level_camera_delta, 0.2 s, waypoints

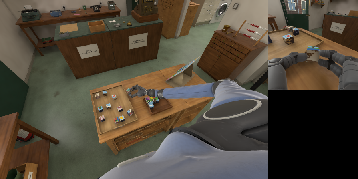R -40 912 733, -82 40 41, 45 0 89, 32, tips 0 -29 159, 15 26 160, -15 25 161. Base. Head -28 50. Camera 959, 0 77 64, 100 0 0

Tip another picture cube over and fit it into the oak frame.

R500512500500499500486t500507497i500496498m500494497 B500500500 E504500
